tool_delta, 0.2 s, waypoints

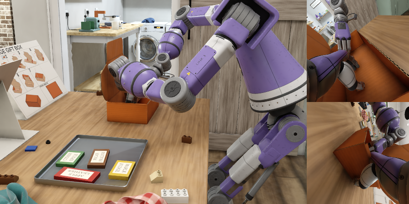R -76 444 1523, -59 81 6, -21 -8 -97, 18, tips 15 34 122, 21 67 125, 4 67 124, -12 68 122. L -89 448 1373, -2 100 -5, -20 -5 -98, 48, tips 15 -15 124, 20 -79 126, 4 -78 125, -12 -78 121. Base. Camera 1248, 0 29 96, 100 -1 0

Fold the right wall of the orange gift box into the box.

R507495515499496499482t501506499i500495499m500496500r500499500 L500500508498501500503t500500500i501494501m500500500r500500500 B500500500
